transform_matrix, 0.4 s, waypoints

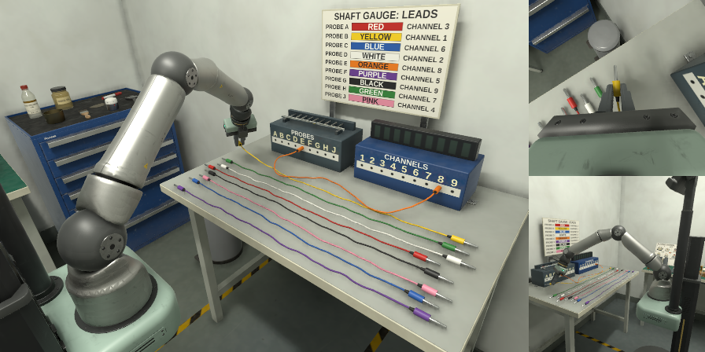R 680 319 79, 23 45 -86, 89 -46 0, 13. Base. Camera -68 -597 557, 60 64 -47, 70 -71 -7
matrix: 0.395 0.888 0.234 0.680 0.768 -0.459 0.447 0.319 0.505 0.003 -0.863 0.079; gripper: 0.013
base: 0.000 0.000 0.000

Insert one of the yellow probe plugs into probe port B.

matrix: 0.677 0.622 0.393 0.674 0.539 -0.783 0.311 0.290 0.501 0.002 -0.865 0.094; gripper: 0.000
